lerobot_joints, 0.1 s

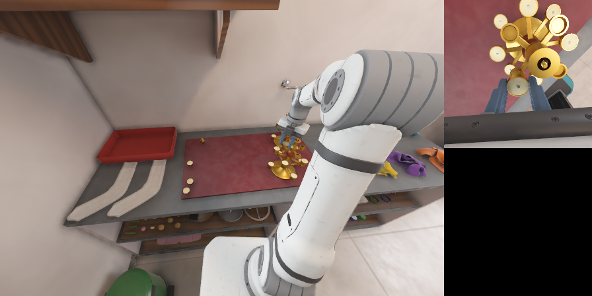R joints 16 15 106 0 59 24, 517 -131 221, 0 0 -100, -64 -77 0, 30. Torso joints 457. Base. Camera 5 152 691, 71 2 -70, 3 -100 0
{"j1.pos": 15.9, "j2.pos": 14.9, "j3.pos": 106.2, "j4.pos": -0.3, "j5.pos": 58.9, "j6.pos": 24.2, "grip.pos": 28, "t1.pos": 456.5, "forward.pos": 0.0, "left.pos": 0.0, "turn_left.pos": 0.0}

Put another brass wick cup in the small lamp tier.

{"j1.pos": 15.8, "j2.pos": 15.2, "j3.pos": 106.6, "j4.pos": -0.3, "j5.pos": 58.3, "j6.pos": 24.3, "grip.pos": 0, "t1.pos": 456.5, "forward.pos": 0.2, "left.pos": 0.0, "turn_left.pos": 0.0}
